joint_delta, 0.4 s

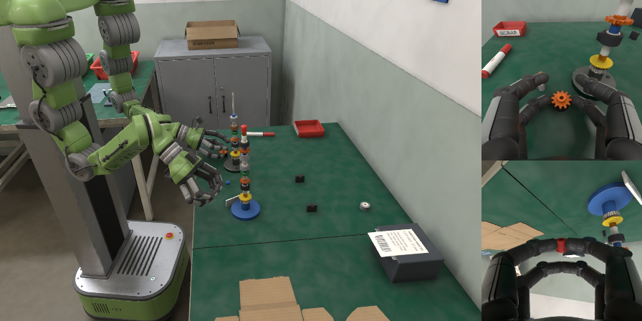R joints 17 -24 33 120 151 97 61, 501 -327 125, 71 -22 -67, 30 95 0, 7, tips 18 -11 130, 18 12 130, -18 5 129, -18 -5 130. L joints -42 -36 20 111 109 59 -43, 459 69 37, 93 2 -37, 2 -100 0, 37, tips 18 26 147, 18 -26 147, -18 -23 146, -18 23 146. Torso joints 640. Base. Camera 650 -981 678, -10 83 -55, 99 11 -2

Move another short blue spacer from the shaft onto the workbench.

R500500500500500500500493t500516489i497475481m500476481r500524481 L500496506506505505488504t500502500i500498500m500495501r500505501 B500500500
